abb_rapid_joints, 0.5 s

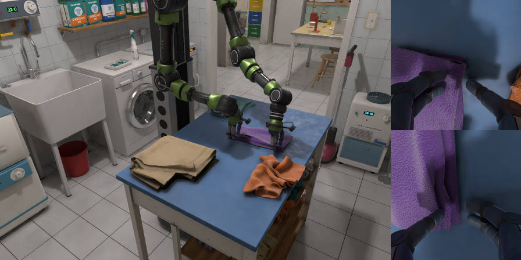R joints 1 -14 102 50 -91 87, 366 -121 889, -1 17 -99, 1 -99 -17, 32, tips 0 -25 146, 12 23 146, -12 24 146. L joints -32 31 48 26 -62 113, 570 -104 888, 7 18 -98, 3 -98 -18, 29, tips 0 23 145, 12 -22 146, -12 -23 146. Torso joints 780. Base. Camera 916 -1221 1638, -51 70 -51, 82 57 -3
T_ROB_R: MoveAbsJ [1.5,-13.9,101.6,49.7,-90.5,87.2], vmax, fine, tool0;
T_ROB_R: g_MoveTo 31.6;
T_ROB_R: Set_thumb [0.0,-25.2,145.6];
T_ROB_R: Set_index [11.5,23.2,146.5];
T_ROB_R: Set_middle [-11.5,23.7,146.5];
T_ROB_L: MoveAbsJ [-32.1,31.2,48.2,25.5,-61.6,113.1], vmax, fine, tool0;
T_ROB_L: g_MoveTo 28.6;
T_ROB_L: Set_thumb [0.0,23.4,145.3];
T_ROB_L: Set_index [11.5,-22.0,146.2];
T_ROB_L: Set_middle [-11.5,-22.6,146.3];
Set_torso [780.3];
Set_base [0.0,0.0,0.0];

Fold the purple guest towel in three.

T_ROB_R: MoveAbsJ [0.0,-14.5,104.8,42.2,-90.0,91.2], vmax, fine, tool0;
T_ROB_R: g_MoveTo 31.1;
T_ROB_R: Set_thumb [0.0,-25.1,145.6];
T_ROB_R: Set_index [11.5,24.1,146.6];
T_ROB_R: Set_middle [-11.5,24.0,146.5];
T_ROB_L: MoveAbsJ [-31.1,30.3,49.2,33.6,-59.4,110.0], vmax, fine, tool0;
T_ROB_L: g_MoveTo 28.4;
T_ROB_L: Set_thumb [0.0,23.3,145.9];
T_ROB_L: Set_index [11.5,-21.6,146.2];
T_ROB_L: Set_middle [-11.5,-22.8,146.3];
Set_base [-0.1,0.0,0.0];
